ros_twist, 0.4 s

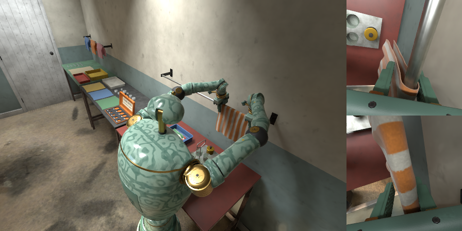R 644 -156 430, 29 -1 -96, 96 -2 29, 35. L 653 91 433, 29 0 -96, 96 -3 29, 35. Base. Camera -332 -506 1084, 55 63 -55, 76 -65 2

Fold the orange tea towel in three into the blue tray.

right_twist: {linear: {x: 0.000, y: 0.000, z: 0.000}, angular: {x: 0.00, y: 0.00, z: 0.00}}
right_gripper: {position: 0.035}
left_twist: {linear: {x: -0.003, y: -0.001, z: 0.000}, angular: {x: 0.00, y: 0.00, z: 0.00}}
left_gripper: {position: 0.035}
cmd_vel: {linear: {x: 0.000, y: 0.000}, angular: {z: 0.000}}
